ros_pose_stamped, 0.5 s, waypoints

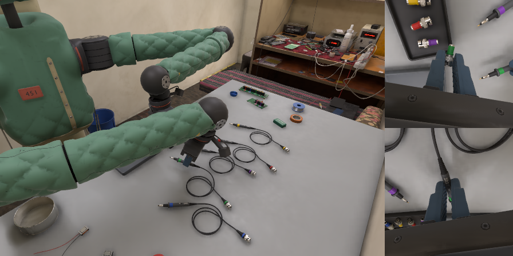R 673 246 37, -29 -13 -95, 42 -91 -1, 8. L 548 263 55, 12 9 -99, 99 -13 11, 13. Camera 1078 -99 563, -60 54 -60, 66 75 2
right_pose: {position: {x: 0.6730, y: 0.2465, z: 0.0370}, orientation: {x: 0.964, y: 0.215, z: -0.156, w: 0.031}}
right_gripper: {position: 0.0085}
left_pose: {position: {x: 0.5477, y: 0.2632, z: 0.0547}, orientation: {x: 0.749, y: 0.659, z: 0.073, w: 0.007}}
left_gripper: {position: 0.0126}

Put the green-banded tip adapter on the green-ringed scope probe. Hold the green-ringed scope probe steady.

right_pose: {position: {x: 0.6731, y: 0.2468, z: 0.0375}, orientation: {x: 0.964, y: 0.215, z: -0.156, w: 0.031}}
right_gripper: {position: 0.0004}
left_pose: {position: {x: 0.5724, y: 0.2080, z: 0.0475}, orientation: {x: 0.944, y: 0.264, z: 0.193, w: -0.033}}
left_gripper: {position: 0.0003}
